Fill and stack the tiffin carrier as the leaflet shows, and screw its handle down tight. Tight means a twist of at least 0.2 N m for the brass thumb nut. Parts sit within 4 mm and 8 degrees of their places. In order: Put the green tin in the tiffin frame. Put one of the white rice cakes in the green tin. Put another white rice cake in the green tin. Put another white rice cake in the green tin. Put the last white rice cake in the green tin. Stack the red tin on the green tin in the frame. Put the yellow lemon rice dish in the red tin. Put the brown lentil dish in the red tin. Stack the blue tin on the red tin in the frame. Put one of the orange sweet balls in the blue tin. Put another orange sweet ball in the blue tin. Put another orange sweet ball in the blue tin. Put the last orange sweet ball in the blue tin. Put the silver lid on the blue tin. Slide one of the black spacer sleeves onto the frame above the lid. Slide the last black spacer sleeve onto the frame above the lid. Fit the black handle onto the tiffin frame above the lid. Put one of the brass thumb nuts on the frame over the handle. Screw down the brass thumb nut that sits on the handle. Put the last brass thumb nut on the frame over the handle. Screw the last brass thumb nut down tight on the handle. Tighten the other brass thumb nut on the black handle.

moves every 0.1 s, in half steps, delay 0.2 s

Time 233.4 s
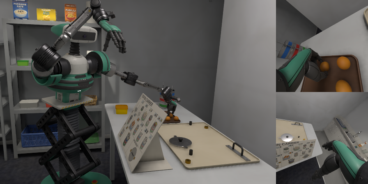C512 R473509523500600500582500442096t515488623i521606624m504606625r487607622l472604602e400519506 L568633666487598511432499426020t515479625i515432625m507456567r490459559l478459554e490570695

L493420566500498500500
L492420586500492500500
L492424597500484500500
L491428603500482500500
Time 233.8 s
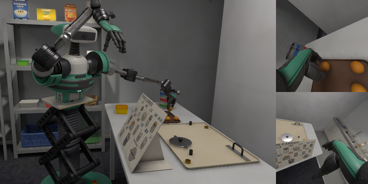C512 R473509523500600500582500443096t515488623i521606624m504606625r487607622l472604602e400519506 L567617677487599511433500425020t515479625i515432625m507456567r490459559l478459554e487559706

L491430605500482502500
L492432607500482502500
L490436609500484500500
L492436611500484500500
